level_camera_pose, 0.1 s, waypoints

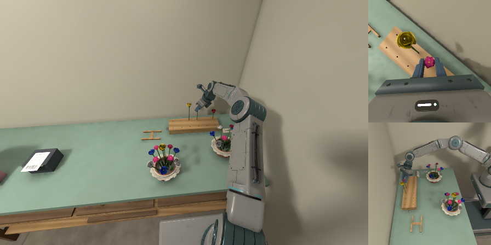R 98 597 812, -36 88 30, 64 -1 77, 26. Base. Camera 736, 0 67 75, 100 0 0
R524649453464588530564499577026 B500500500

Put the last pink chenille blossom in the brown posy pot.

R527631447464588530563500578020
